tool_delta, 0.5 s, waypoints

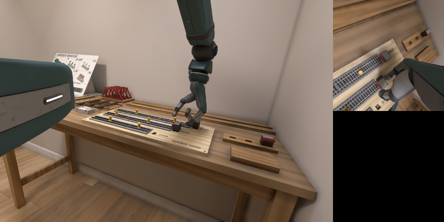R 63 168 507, -67 75 1, 73 65 -22, 19, tips 15 23 125, 15 70 126, 6 43 74. Base. Camera 226, 2 27 96, 100 -8 0

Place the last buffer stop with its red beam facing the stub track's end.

R497480469499499496501t500499500i500500500m500500500 B500500500
